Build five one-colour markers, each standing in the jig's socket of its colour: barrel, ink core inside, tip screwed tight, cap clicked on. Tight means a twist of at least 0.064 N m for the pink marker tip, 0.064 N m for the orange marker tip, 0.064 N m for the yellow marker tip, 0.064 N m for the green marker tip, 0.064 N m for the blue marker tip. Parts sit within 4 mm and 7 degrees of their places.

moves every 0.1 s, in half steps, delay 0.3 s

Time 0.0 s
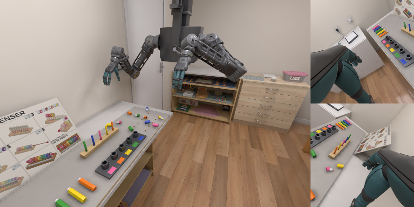C526 R423573499500600501457501410096t515488623i521606624m504606625r487607622e444577592 L530556433500600500544500590096t515512623i521394624m504394625r487393622e622549467

hold
R500496500 L500496500
R500486500e500486500 L500486500e500486500
R500472500e500470500 L500470500e500470500
R500458500e500458500 L500458500e500458500
R500448500e496454495 L500450500e498454497
R500446500e496454495 L500448500e496454498
R499452498e499456498 L500452500e499456498
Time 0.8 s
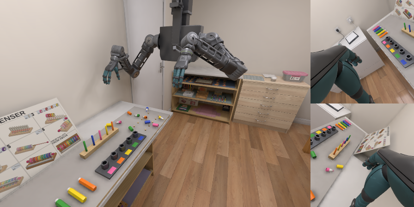C526 R423569499500600501457501410096t515488623i521606624m504606625r487607622e444572592 L530552433500600500544500590096t515512623i521394624m504394625r487393622e622544467

R500460500e501456502 L500458500e500458500
R500456500e500456500 L500456500e500456500
R500456500e500456500 L500456500e500456500
R500456500e500456500 L500458500e500456500
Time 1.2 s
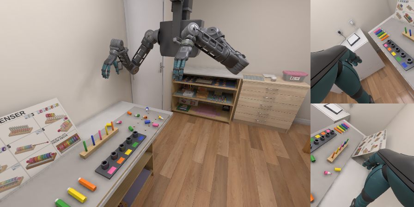C526 R422558499500600501457501410096t515488623i521606624m504606625r487607622e444563591 L530541433500600500544500590096t515512623i521394624m504394625r487393622e621534467

R500458500e501456502 L500458500e500456500
R500456500e500456500 L500456500e500454500
R500456500e500456500 L500456500e500456500
R500460500e501458502 L500458500e501458502
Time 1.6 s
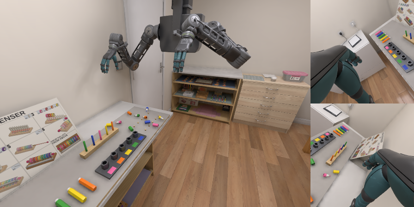C526 R422549499500600501457501410096t515488623i521606624m504606625r487607622e444554591 L530533433500600500544500590096t515512623i521394624m504394625r487393622e621525467

R500466500e504458505 L500466500e502460503
R500478500e505468506 L500478500e505470504
hold
hold
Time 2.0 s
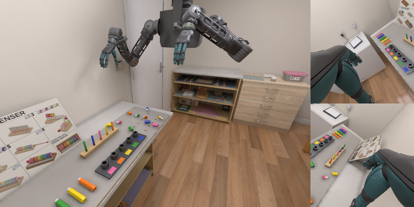C526 R422541499500600501457501410096t515488623i521606624m504606625r487607622e444545591 L530523433500600500544500590096t515512623i521394624m504394625r487393622e621516467

hold
R500498500
hold
B501500501
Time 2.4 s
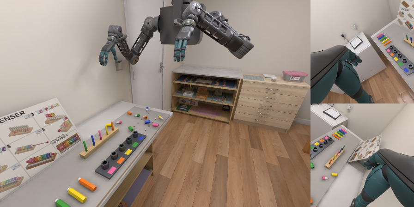C526 R422539499500600501457501410096t515488623i521606624m504606625r487607622e444543592 L530522433500600500544500590096t515512623i521394624m504394625r487393622e622515468

B504500507
B510500516
B516500526
B523499536
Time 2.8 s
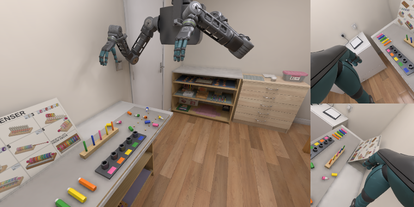C526 R423539498500600501457501410096t515488623i521606624m504606625r487607622e444543591 L530522432500600500543500590096t515512623i521394624m504394625r487393622e622515467

B528498545
B534497554
B540496561
B545493568
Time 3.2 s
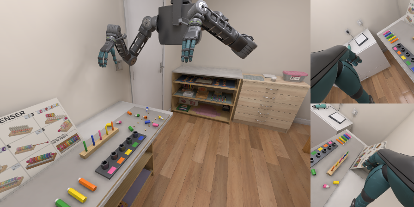C526 R427539478500600501466501406096t515488623i521606624m504606625r487607622e439543573 L540522423500600500534500594096t515512623i521394624m504394625r487393622e628515467

B549490574
B552487579
B554483582
B555479585
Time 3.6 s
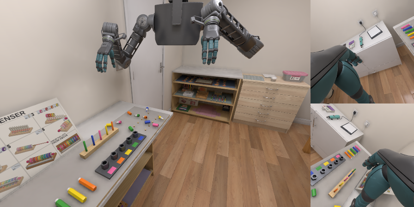C526 R437539441499600501484501401096t515488623i521606624m504606625r487607622e431543536 L559522408499600500516500599096t515512623i521394624m504394625r487393622e637515468

B554476586
B553473586
B550470585
B547467583
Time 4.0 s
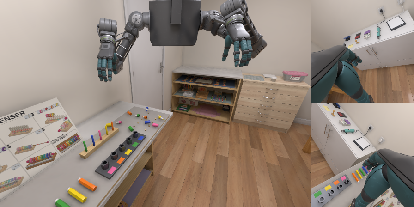C526 R455539398499600501509501400096t515488623i521606624m504606625r487607622e427543489 L581522395499600500492500600096t515512623i521394624m504394625r487393622e643515472

B543466580
B538467575
B532468569
B527470562
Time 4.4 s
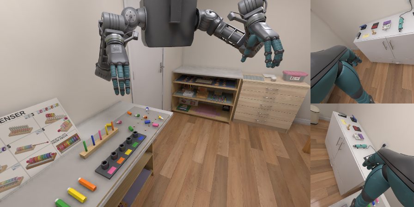C526 R477539363499600501532501405096t515488623i521606624m504606625r487607622e428543445 L600522391499600500469500595096t515512623i521394624m504394625r487393622e642515480

B523473555
B518476547
B513480539
B509485529
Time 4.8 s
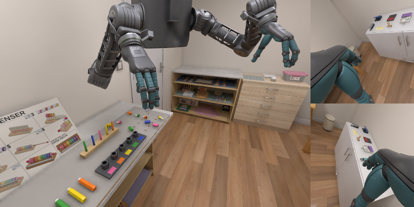C526 R497539342499600501549501413096t515488623i521606624m504606625r487607622e433543414 L613522392499600500452500588096t515512623i521394624m504394625r487393622e637515487

B506491519
B503496509
hold
hold
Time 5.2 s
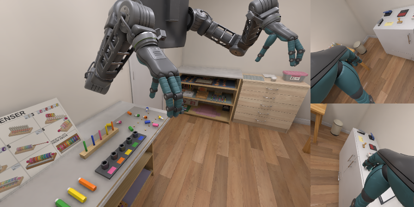C526 R506539335499600500556501417096t515488623i521606624m504606625r487607622e437543400 L617522395499600500444500583096t515512623i521394624m504394625r487393622e634515492

hold
hold
E496500
E478502
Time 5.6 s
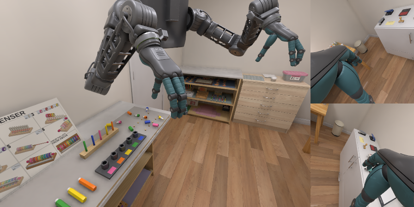C526 R507539335499600500557501418096t515488623i521606624m504606625r487607622e437543400 L618522395500600500444500583096t515512623i521394624m504394625r487393622e633515492

E449505
E414508
E383511
E360514
E347515
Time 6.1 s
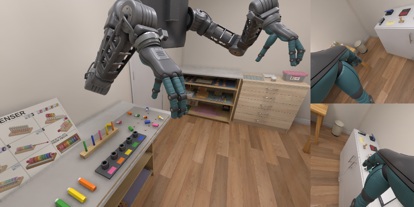C526 R507539335499600500557501418096t515488623i521606624m504606625r487607622e437543400 L618522395500600500444500583096t515512623i521394624m504394625r487393622e633515492

E347515
E358513
E381511
E413508
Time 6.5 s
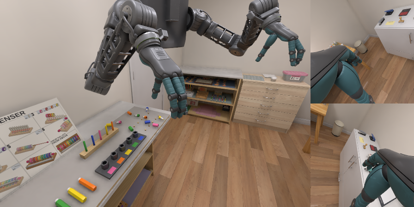C526 R507539335499600500557501418096t515488623i521606624m504606625r487607622e437543400 L618522395500600500444500583096t515512623i521394624m504394625r487393622e633515492

hold
hold
hold
hold
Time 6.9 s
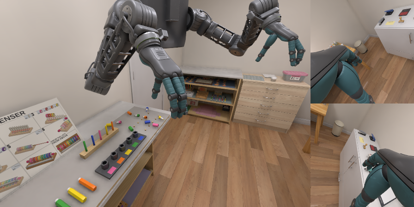C526 R507539335499600500557501418096t515488623i521606624m504606625r487607622e437543400 L618522395500600500444500583096t515512623i521394624m504394625r487393622e633515492

hold
hold
hold
hold
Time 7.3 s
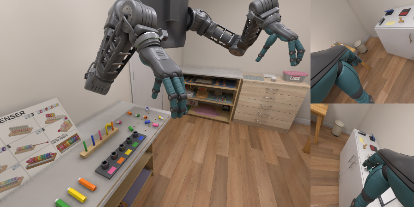C526 R507539335499600500557501418096t515488623i521606624m504606625r487607622e437543400 L618522395500600500444500583096t515512623i521394624m504394625r487393622e633515492

Ri499500500m500490500r500497501
Ri497500500m500466493r500476499
Ri495500500m501445471r501442481
Ri495500500m502451457r502440455
Rm502473462r503462450
Rm501492480
Rm501498492r501500485
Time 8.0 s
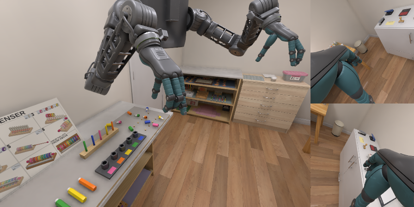C526 R507539335499600500557501418075t515488623i517605624m505551598r488550602e437543400 L618522395500600500444500583096t515512623i521394624m504394625r487393622e633515492

Rm500500495r500501494
Rm500500496
hold
hold
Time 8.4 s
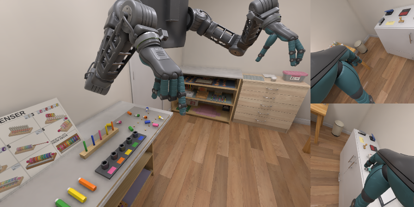C526 R507539335499600500557501418072t515488623i515605624m506543577r490540567e437543400 L618522395500600500444500583096t515512623i521394624m504394625r487393622e633515492

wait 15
R487510499501504499500t500510502i500484502
R470522499503510497500t500512502i500483502
R448540499503516494500t500513501i500485501
R431552496504522493500t500510500i500489500
R412566495504528490500t500509500i500490500
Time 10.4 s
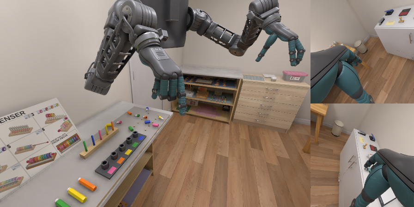C526 R505540335500600501555501417062t515493624i515596625m506543575r490540566e436544402 L618522395500600500444500583096t515512623i521394624m504394625r487393622e633515492

R400572494504532490500t500510500i500489500
R392578495504532490500t500510500i500489500
R394578494503532489500t500509500i500490500
R395580495503534489500t500509500
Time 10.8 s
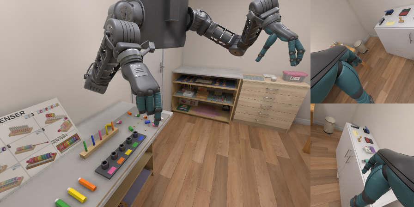C526 R490551334506600503540501409041t515506625i515581626m506543575r490540566e428548418 L618522395499600500444500583096t515512623i521394624m504394625r487393622e633515492

R395580495503534489500t500509500
R395578495501532490500t500502499i500495499
R394578497500532489500t501513497i502485496m500500498r500500498
R394580497500532489500t500504499i500496499m500501500r500500499
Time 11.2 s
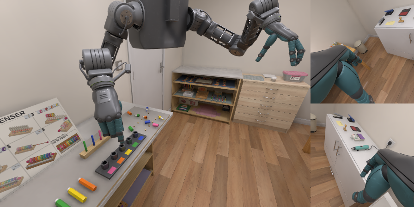C526 R469567333515599503518501402024t515518625i515570626m506543574r490540566e426550436 L618522395499600500444500583096t515512623i521394624m504394625r487393622e633515492

R394580497500532489500t501512498i501492498m500500498r500500498
R392580495498532490500t499498501i498509502m500500501r500500501
R394580497497532489500
R394580497496530490500
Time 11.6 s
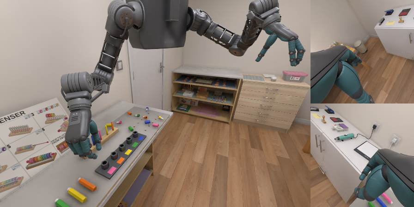C526 R447584332524597500496501400010t516527623i516561624m506544574r490540565e427550446 L618522395499600500444500583096t515512623i521394624m504394625r487393622e633515492

R394580497497528492500i500503500
R400576497497524492500i500501500
R408568497497522494500
R421558498496518496500
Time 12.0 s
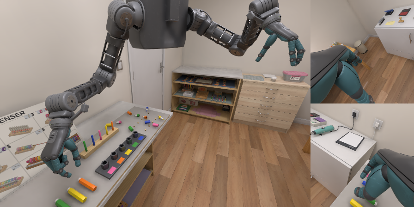C526 R425600331530595492474500403015t515526624i515568625m506543574r490540566e428550448 L618522395499600500444500583096t515512623i521394624m504394625r487393622e633515492

R435548498497514497500
R453536499500510497500
R469522497499506499500
R484512499500504500500
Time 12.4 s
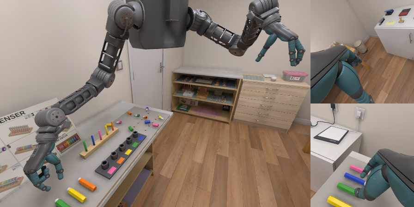C526 R407613331533593485461500408016t515525624i515569625m506543574r490540566e426550444 L618522395500600500444500583096t515512623i521394624m504394625r487393622e633515492

R494504500500502500500
hold
hold
B500499500
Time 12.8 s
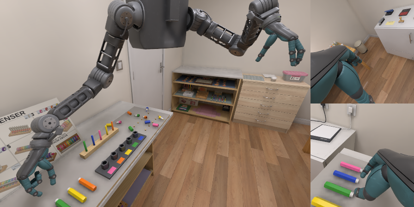C526 R402618331534593484457500410016t515525624i515569625m506543574r490540566e425549442 L618522395499600500444500583096t515512623i521394624m504394625r487393622e633515492

B504492500
B512479500
B520465500
B523459500
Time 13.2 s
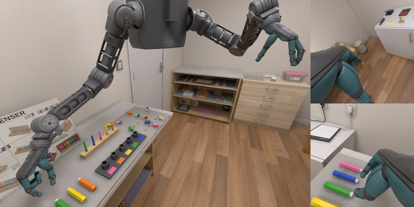C526 R401618330534593484457500410016t515525624i515569625m506543574r490540566e424549441 L617522394500600500444500583096t515512623i521394624m504394625r487393622e633515491

B520463500
B513476500
hold
hold
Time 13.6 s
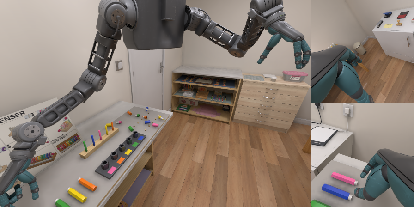C526 R393617314534593484457500410016t515525624i515569625m506543574r490540566e417549426 L610522379499600500444500583096t515512623i521394624m504394625r487393622e625515476

hold
hold
hold
hold
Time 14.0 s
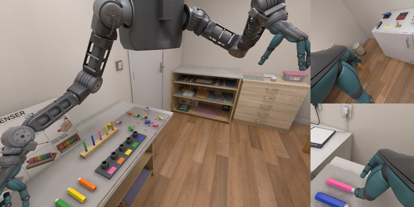C526 R393618313534593484457500410016t515525624i515569625m506543574r490540566e416549424 L609522377500600500444500583096t515512623i521394624m504394625r487393622e624515474

hold
R508512491
R518528484
R529546476
R534558471
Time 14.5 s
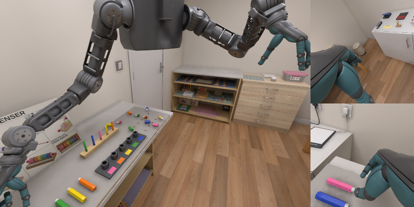C526 R393618312534593484457500410016t515525624i515569625m506543574r490540566e416549423 L609522377499600500444500583096t515512623i521394624m504394625r487393622e624515474

R532562473
R527558479
R514548489
R504534496
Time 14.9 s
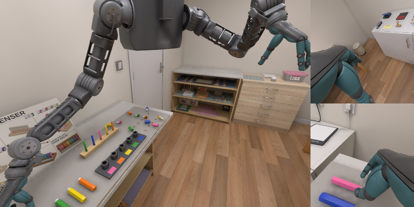C526 R399629307534593484457500410016t515525624i515569625m506543574r490540566e420551415 L609522377500600500444500583096t515512623i521394624m504394625r487393622e624515474

R499516499
hold
hold
R501504501
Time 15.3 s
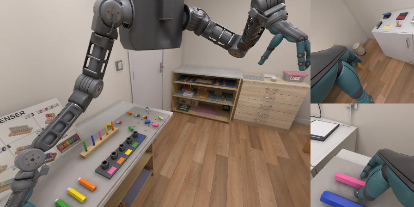C526 R401635305534593484457500410018t516523624i515568625m506543574r490540566e421551410 L609522376499600500444500583096t515512623i521394624m504394625r487393622e624514474

R500502500t498503500
R500500500
Rt498504500
Rt497504499
hold
